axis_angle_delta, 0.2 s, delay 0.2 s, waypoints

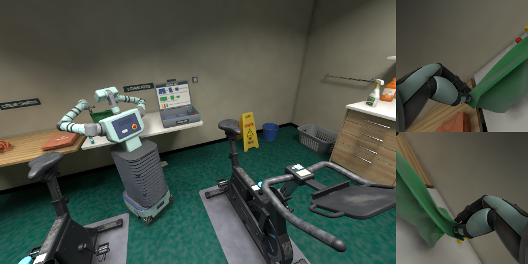R 522 -186 280, 30 -6 -95, 94 -17 31, 0, tips 11 32 105, 18 44 105, 2 45 107. L 615 29 280, 28 -14 -95, -86 40 -31, 0, tips 11 -30 105, 18 -41 105, 4 -43 106. Base. Camera -1369 655 822, 56 -69 -46, -80 -60 -8

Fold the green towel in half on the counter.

right position: 0.8 0.1 2.5; rotation: -0.18 -0.95 0.24 2.1; gripper: 0.0; thumb: 0.7 3.5 -1.9; index: -0.2 -2.0 -1.1; middle: 0.2 -1.6 -0.9
left position: -0.1 -0.1 2.6; rotation: -0.34 -0.56 0.76 2.6; thumb: 0.7 -3.7 -2.0; index: -0.4 2.3 -1.3; middle: 0.0 1.3 -0.8
base: 0.0 0.0 0.0
